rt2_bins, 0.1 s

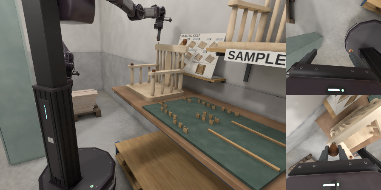R 714 -294 1185, 0 0 -100, -91 -42 0, 30. L 187 270 758, -1 23 -97, -29 -93 -22, 110. Base. Camera -656 -798 1162, 86 40 -32, 43 -90 3

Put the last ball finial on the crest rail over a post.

0 128 128 128 128 128 128 255 128 128 128 128 128 128 0 128 128 128
